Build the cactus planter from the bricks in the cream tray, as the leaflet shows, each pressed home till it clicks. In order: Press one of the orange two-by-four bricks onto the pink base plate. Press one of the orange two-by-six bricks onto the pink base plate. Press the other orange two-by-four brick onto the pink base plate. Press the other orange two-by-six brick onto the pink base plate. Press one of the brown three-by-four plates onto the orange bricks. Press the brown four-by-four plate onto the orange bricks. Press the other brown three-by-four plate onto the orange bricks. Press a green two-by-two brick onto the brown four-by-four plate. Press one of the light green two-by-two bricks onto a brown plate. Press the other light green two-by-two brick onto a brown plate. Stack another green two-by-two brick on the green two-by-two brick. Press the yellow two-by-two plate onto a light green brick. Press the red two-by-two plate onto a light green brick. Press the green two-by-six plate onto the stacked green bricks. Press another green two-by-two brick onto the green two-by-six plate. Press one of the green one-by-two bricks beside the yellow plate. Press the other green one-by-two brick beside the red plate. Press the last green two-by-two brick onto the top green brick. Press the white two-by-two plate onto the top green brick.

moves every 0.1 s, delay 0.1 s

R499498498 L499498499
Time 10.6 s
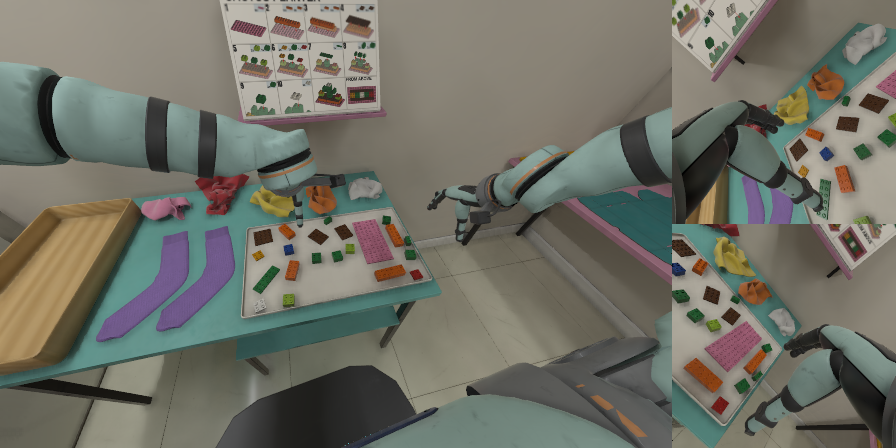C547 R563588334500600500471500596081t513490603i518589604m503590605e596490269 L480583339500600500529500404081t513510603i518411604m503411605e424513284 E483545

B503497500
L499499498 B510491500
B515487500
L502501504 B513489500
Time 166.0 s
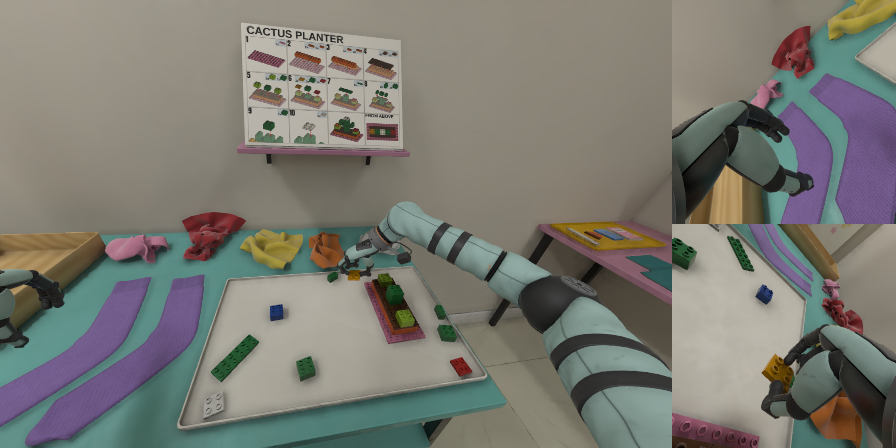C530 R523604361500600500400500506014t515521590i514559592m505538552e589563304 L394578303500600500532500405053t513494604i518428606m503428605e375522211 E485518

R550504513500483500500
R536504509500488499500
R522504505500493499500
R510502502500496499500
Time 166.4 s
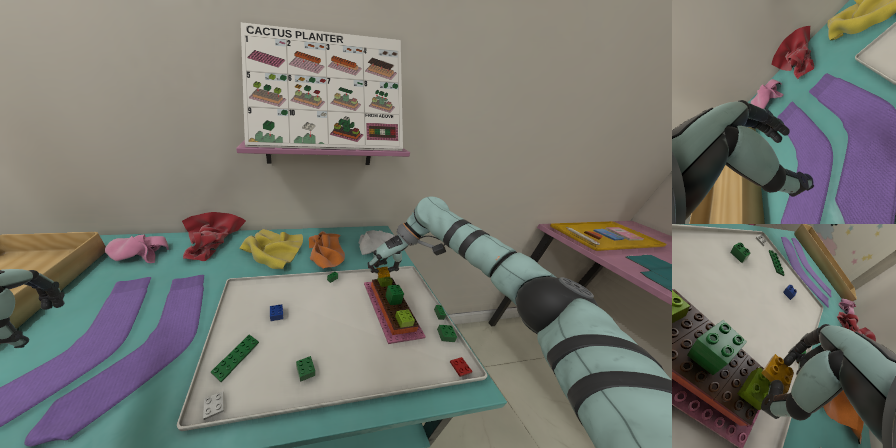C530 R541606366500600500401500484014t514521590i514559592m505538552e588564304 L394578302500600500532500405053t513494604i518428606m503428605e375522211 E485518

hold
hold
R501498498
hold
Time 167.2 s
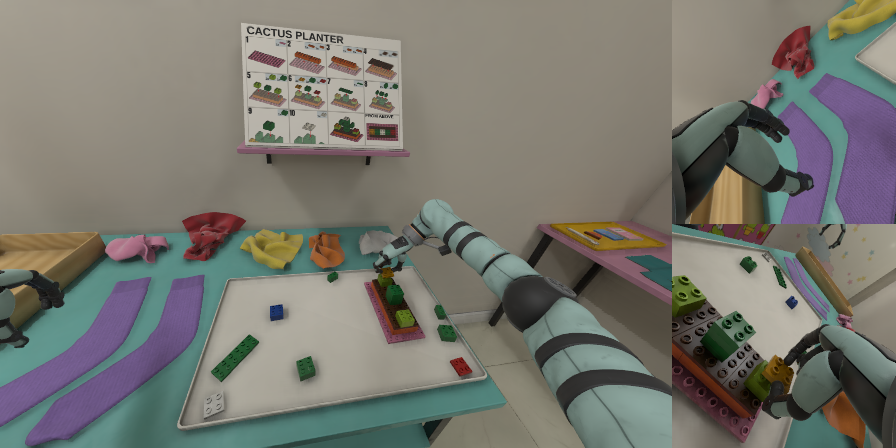C530 R543607367488599497404488475014t514521590i514559592m505538552e584565305 L394578303500600500532500405053t513494604i518428606m503428605e375522211 E485518

R500504498e489508502
R501503497e493505502
R501501498e494503501
R501501498e495503501
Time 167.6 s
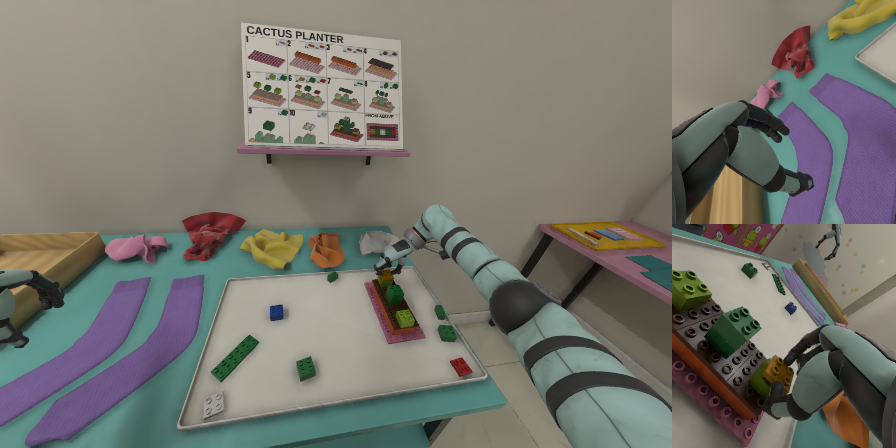C530 R543609367484599495405483473014t513521590i514559592m505538552e580568306 L394578302500600500532500405053t513494604i518428606m503428605e375522211 E485518

Re494502501
R501500499
R500500499
R499500498
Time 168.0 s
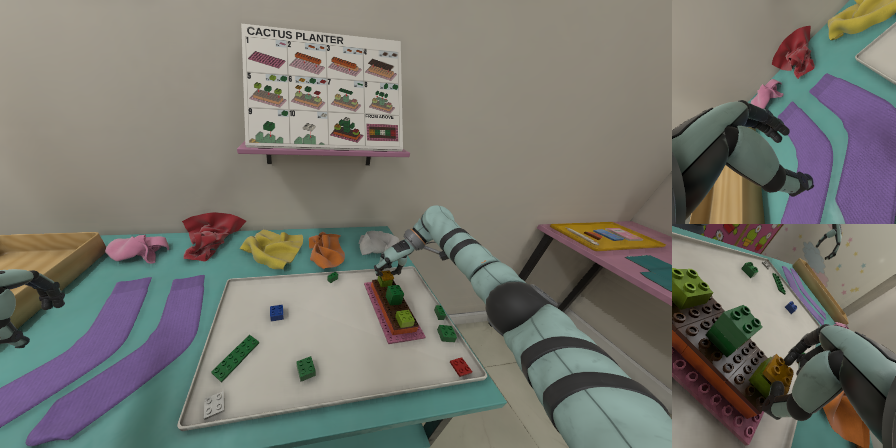C530 R543610367484599496405483473014t513521590i514559592m505538552e579569306 L394578303500600500532500405053t513494604i518428606m503428605e375522211 E485518

R499500498
R500500497
R500501497
R500503498
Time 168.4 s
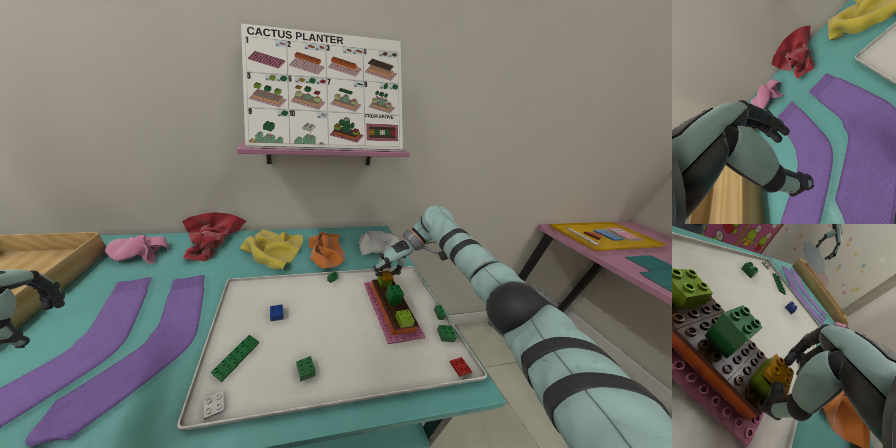C530 R543610367484599496405483473015t513521590i514558592m505538552e579569306 L394578303500600500532500405053t513494604i518428606m503428605e375522211 E485518

R501505498
R501508498
R501509499
hold
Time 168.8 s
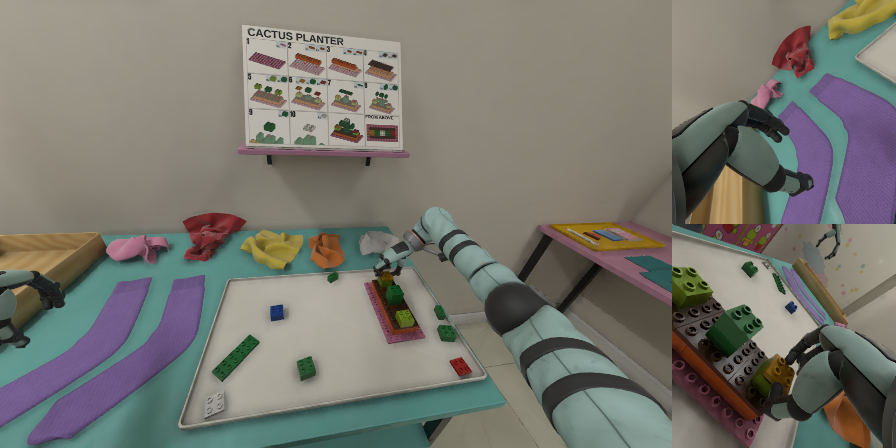C530 R543611368483599496405483473015t513520590i514559590m505538552e579570307 L394578303500600500532500405053t513494604i518428606m503428605e376522212 E485518

Rt503516495i503485495
hold
hold
R501501498500501499500
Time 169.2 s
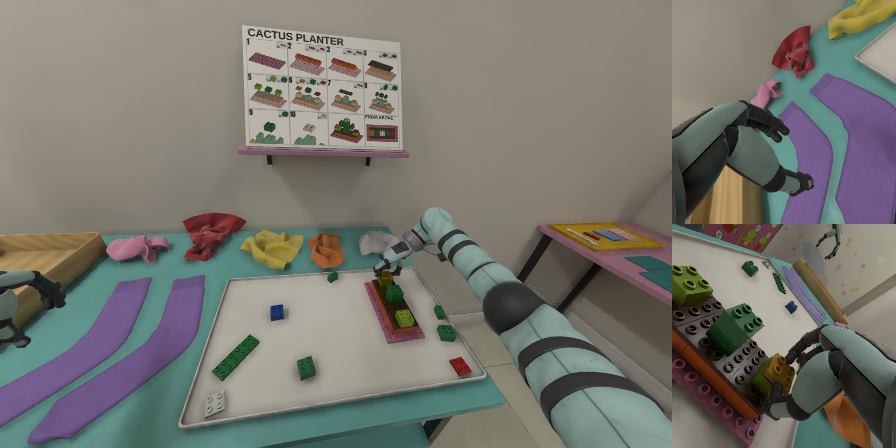C530 R543611368483599496405483473015t514520589i515559590m505538552e578570307 L394578303500600500532500405053t513494604i518428606m503428605e376522212 E485518

R500496497500503499500
hold
hold
R501499497
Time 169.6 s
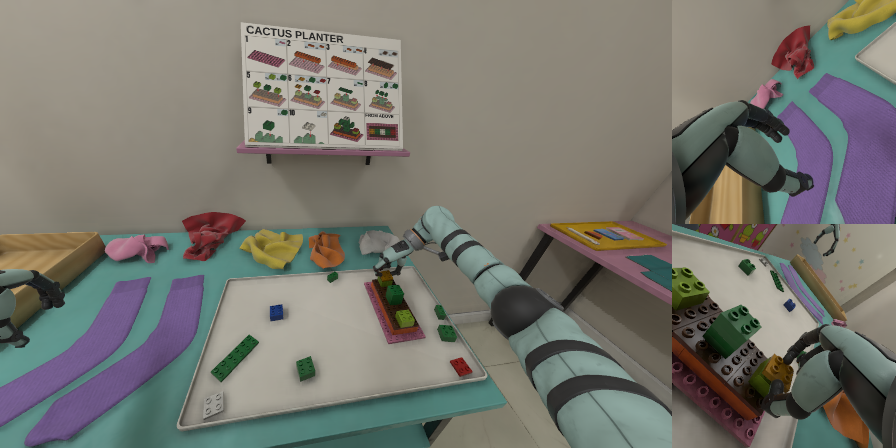C530 R543610367484599496404484476011t515523589i516557591m505538552e581570305 L394578303500600500532500405053t513494604i518428606m503428605e375522211 E485518

R501500497t501511496i501490496
R501500498i500494499
R500500500t501509496i500494500
R499500499t502510494i501494499
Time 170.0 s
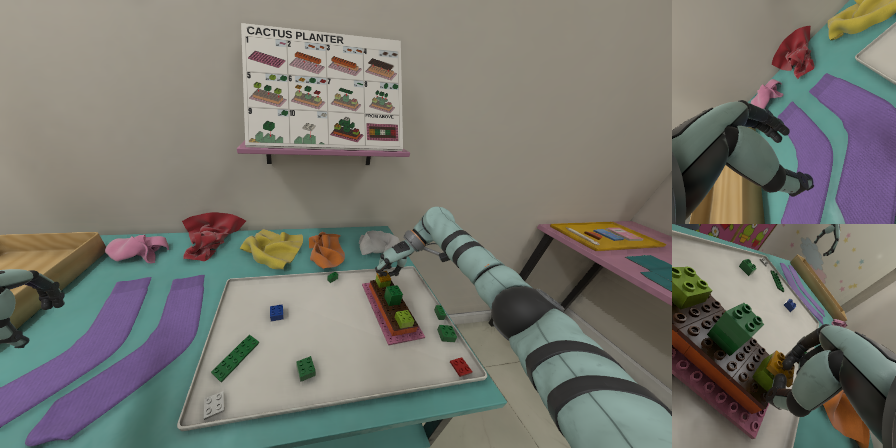C530 R543610367484599496404484476001t514529589i516547587m505538552e581571305 L394578303500600500532500405053t513494604i518428606m503428605e375522211 E485518

R498500498t502512493i501492498
Rt502514493i501491498
R499501497
R500502497
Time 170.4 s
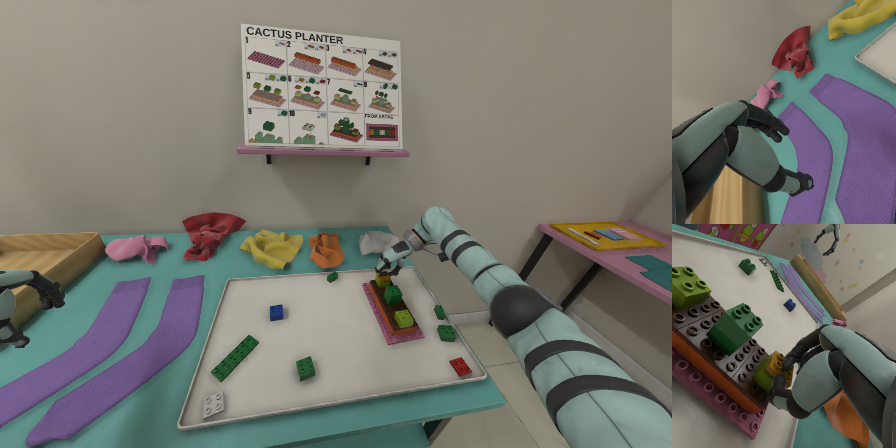C530 R543610367484599496404484476000t515529590i517546588m505538552e580570305 L394578303500600500532500405053t513494604i518428606m503428605e375522211 E485518

R501504497t502516491i500491497
R501508497
R501510498
R500508499
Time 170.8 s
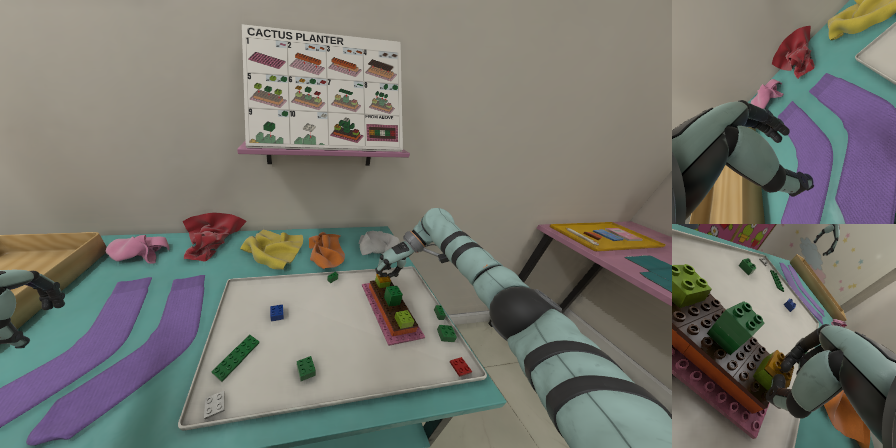C530 R543611367483599496404483476000t515529591i516544587m505538552e581571306 L394578303500600500532500405053t513494604i518428606m503428605e375522212 E485518

hold
R500508499
hold
hold
R501503499t501509495i500499501m500500502
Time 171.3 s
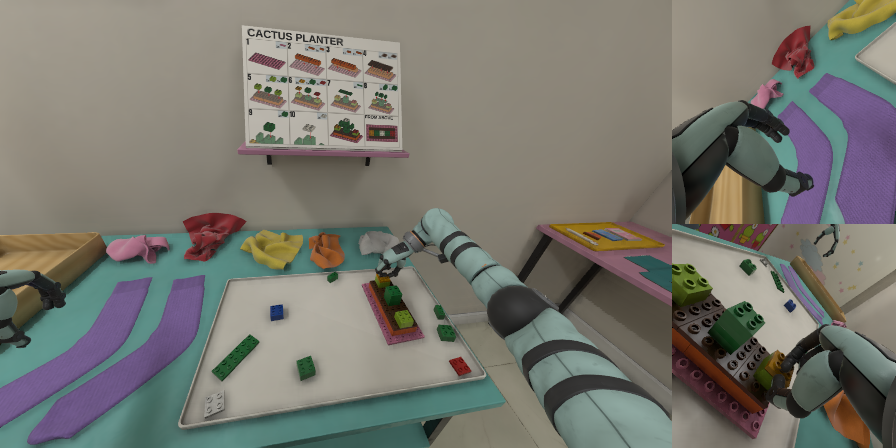C530 R543611368483598496405483475000t515529591i516544587m505538552e580571307 L394578303500600500532500405053t513494604i518428606m503428605e375522212 E485518

R501498499t499495499i498512504m500499506
R501496499t498485500i497521504
R500495499t497482500i497523504m500499507
R499495498t499486501i497521502m500500505
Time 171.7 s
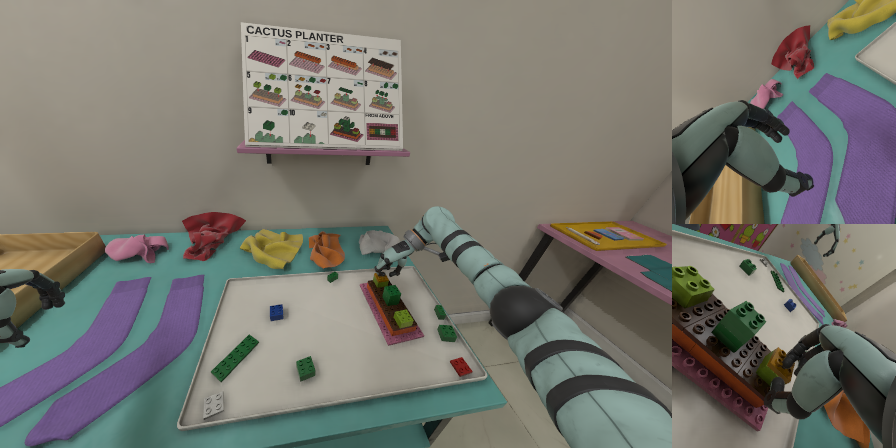C530 R543610367484599496404483476012t514522591i515556590m505537558e580570305 L394578303500600500532500405053t513494604i518428606m503428605e375522211 E485518

R499492497501500498500t500494499i498515500m500500504
R499487497502500491500
R499484498504500485500
R499488498503500489500i499501500
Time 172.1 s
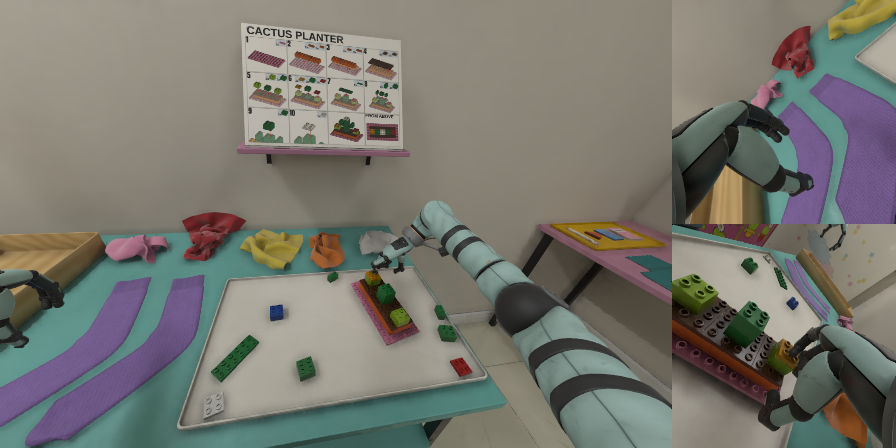C530 R543607367494600498403493475031t513512590i513574591m505537562e582569305 L394578302500600500532500405053t513494604i518428606m503428605e375522211 E485518

Ri500495500
Ri501493500
Ri501493500
hold
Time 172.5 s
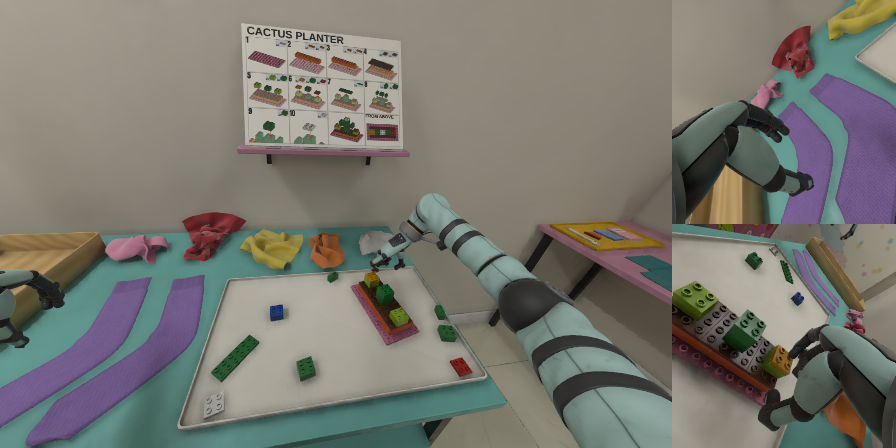C530 R543605367500600500403500475028t514512590i513570591m505537562e583567305 L394578303500600500532500405053t513494604i518428606m503428605e375522211 E485518

hold
R499499497
hold
hold
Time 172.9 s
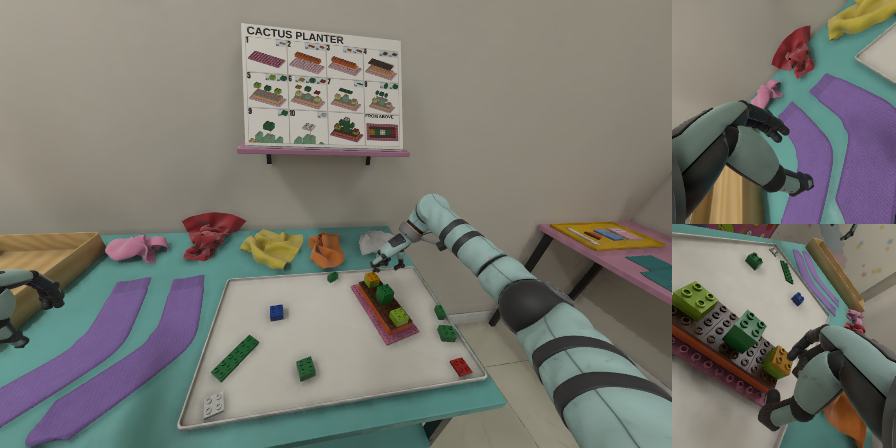C530 R543605367500600500403500475027t514512590i513567591m505537562e583567305 L394578303500600500532500405053t513494604i518428606m503428605e375522211 E485518

hold
R498500498t500505500i500495500
R497501498t501510500i501489500
R497502498t501511500i501488500
R498502498i501489500
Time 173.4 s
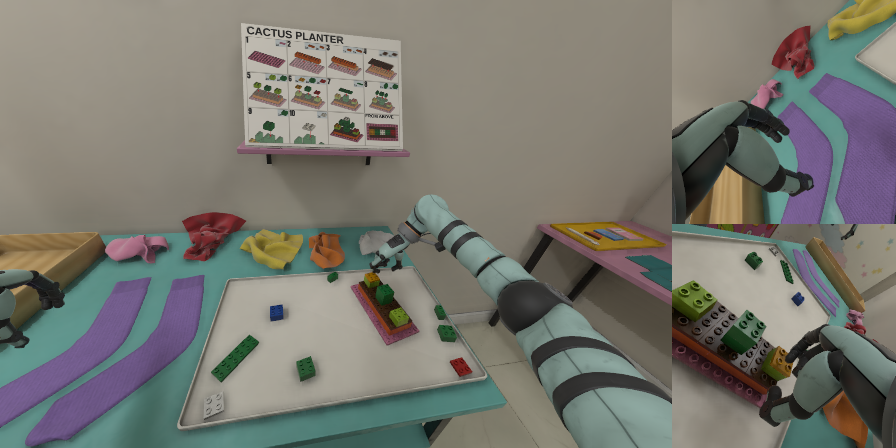C530 R542606366500600500403500475018t514518590i514560591m505537562e583567305 L394578303500600500532500405053t513494604i518428606m503428605e375522211 E485518

R499501498t501505500i501495500
R500500498t500504500i500497500
R500502498t499500500i500498499
R500504498t500503498i502490496m500500498
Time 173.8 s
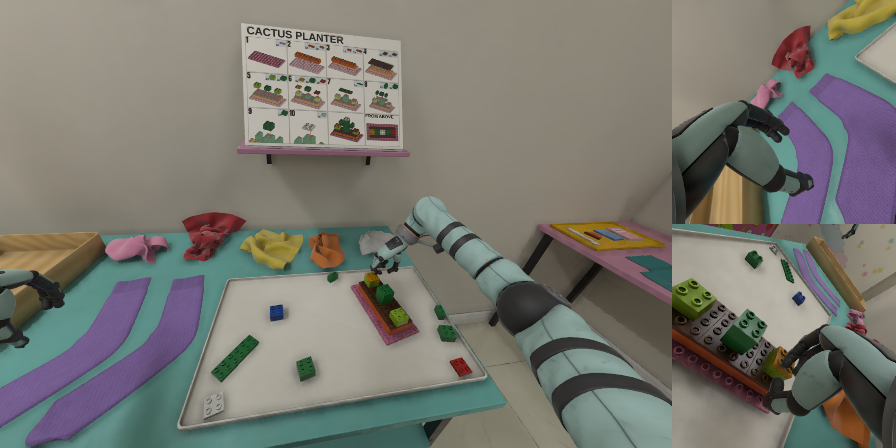C530 R541607366500600500403500475007t515525591i515553591m505537562e582568305 L394578303500600500532500405053t513494604i518428606m503428605e375522211 E485518

R500505498t501500500i500499500m500499500
R500506499t501503498i501497499m500500499
R501506499t500501501i499504502m500500501
R501506498i499504502
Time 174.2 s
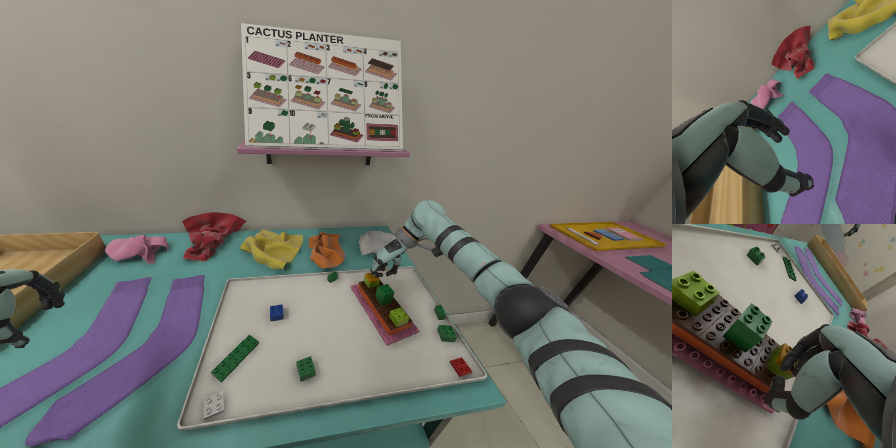C530 R541610366500600500403500475003t515527589i516548589m505536562e582570305 L394578303500600500532500405053t513494604i518428606m503428605e375522211 E485518

R501507498i499505503
R500508499500500499500i499505503
Ri499506504
Ri498507505
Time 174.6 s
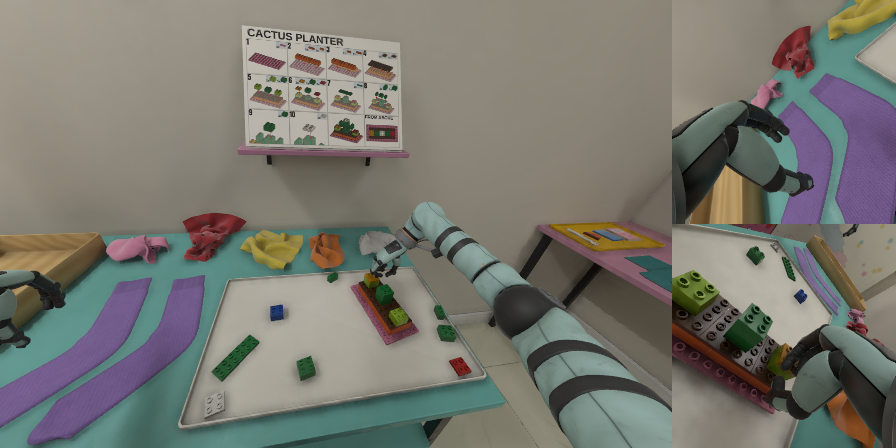C530 R541610367499600500403499476003t515527591i516548589m505536562e582570306 L394578303500600500532500405053t513494604i518428606m503428605e375522212 E485518

Ri498508505
Ri498509506
R501507499t500497500i498512506
R501502499i497513506
R500498499i497514506
R499495498t500499500
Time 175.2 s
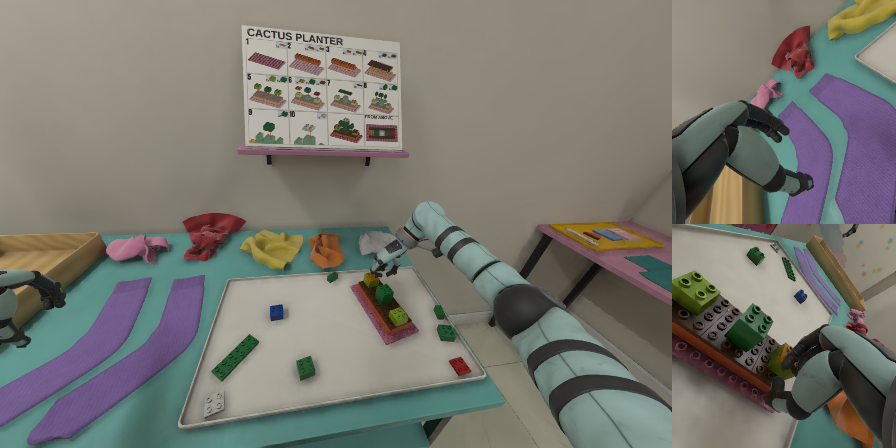C530 R541610367499600500403499476005t514525590i515551591m505536562e582570306 L394578303500600500532500405053t513494604i518428606m503428605e375522212 E485518

R498492497i498511503
R500486496501501499500
R504481493501503500500i500501499
R511484483500507500500i501493497
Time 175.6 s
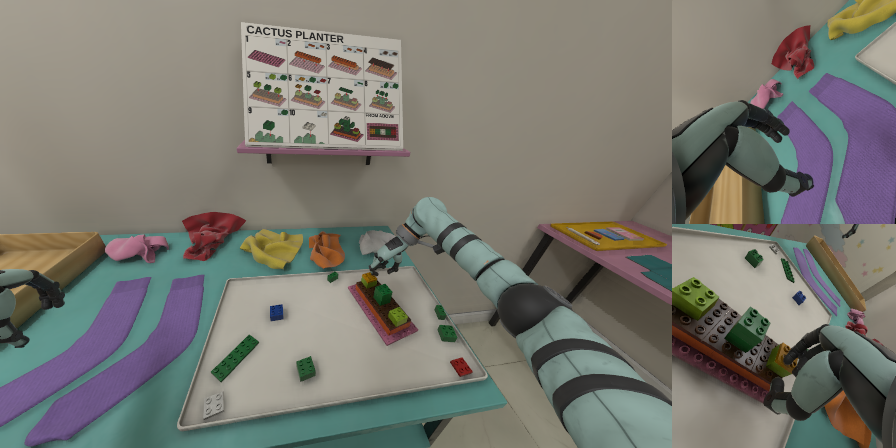C530 R541606366500600500403500476013t514525590i513563595m505536562e584568304 L394578302500600500532500405053t513494604i518428606m503428605e376522211 E485518

R519490473500512500500i501492497
R526495464500516501500i501493498e553508467
R530498458499519501500
R531502455499520501500
